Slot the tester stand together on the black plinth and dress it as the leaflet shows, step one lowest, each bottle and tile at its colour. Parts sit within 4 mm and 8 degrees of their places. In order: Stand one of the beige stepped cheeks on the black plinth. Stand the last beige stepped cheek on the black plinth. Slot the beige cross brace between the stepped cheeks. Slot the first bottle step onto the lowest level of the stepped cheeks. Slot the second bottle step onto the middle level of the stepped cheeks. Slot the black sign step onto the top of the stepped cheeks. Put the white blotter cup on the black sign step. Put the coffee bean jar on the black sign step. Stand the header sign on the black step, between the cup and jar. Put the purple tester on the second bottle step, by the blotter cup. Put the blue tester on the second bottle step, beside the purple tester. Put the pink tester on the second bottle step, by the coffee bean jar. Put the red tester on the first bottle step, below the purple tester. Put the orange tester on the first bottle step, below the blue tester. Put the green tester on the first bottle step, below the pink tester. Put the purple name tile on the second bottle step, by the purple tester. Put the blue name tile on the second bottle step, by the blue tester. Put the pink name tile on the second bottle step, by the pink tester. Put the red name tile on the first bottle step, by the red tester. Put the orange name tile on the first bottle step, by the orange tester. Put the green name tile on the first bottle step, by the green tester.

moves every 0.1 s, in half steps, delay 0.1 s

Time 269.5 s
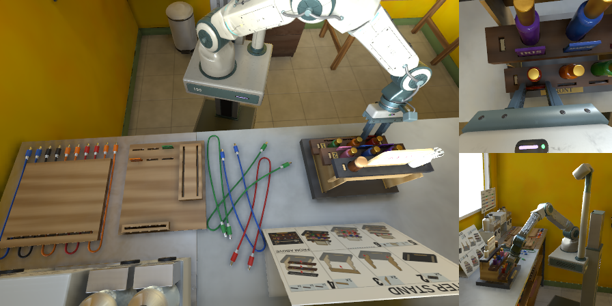C567 R630662337502594466400500493039e552569381

R500506500
hold
R500504500502500501510
R500504500502500501509
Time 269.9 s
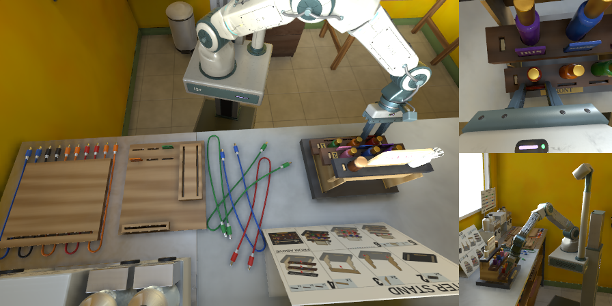C567 R630662337502594466400500493039e553570381

hold
hold
hold
hold
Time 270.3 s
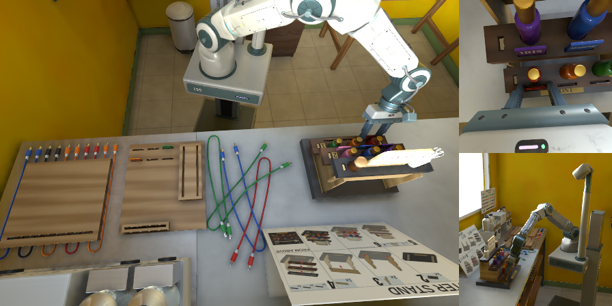C567 R630663337502594466400500493048e553570381

R499482504
R493462509
R467452514e464458509
R436460519e445442511
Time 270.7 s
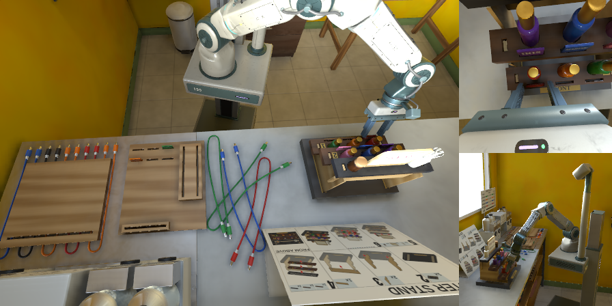C567 R627657339502594466400500493048e549565382

R407476520
R391494519
R382504506
R381506495
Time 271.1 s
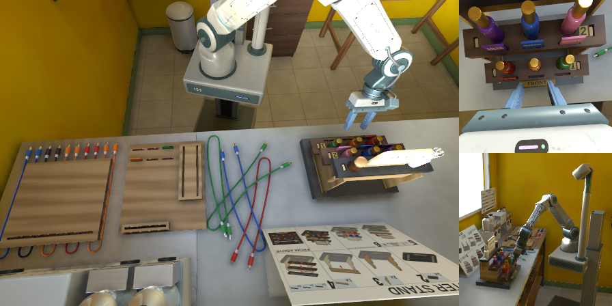C567 R606654342502594466400500493048e535552387

R382506483
R384508478
R385508474
R385506474
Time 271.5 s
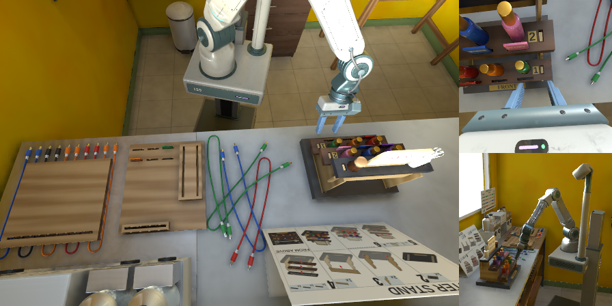C567 R582656338502594466400500493048e521544390

R383506471
R383506471
R385508472
R385508474
